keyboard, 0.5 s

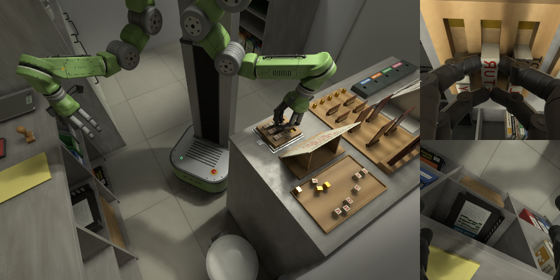R -522 617 540, 0 100 0, 89 0 -45, 126, tips 18 -74 147, 18 74 147, -18 74 147, -18 -74 147. L 264 673 574, -31 94 -15, 49 3 -87, 14, tips 18 15 147, 18 -15 147, -18 -7 144, -18 8 145. Base. Camera 736, -3 80 60, 100 4 0

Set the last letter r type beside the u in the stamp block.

L> a2 f3 k1 x14 thumb 0 3 1 index 0 -4 1 middle 0 -4 1 ring 0 4 1
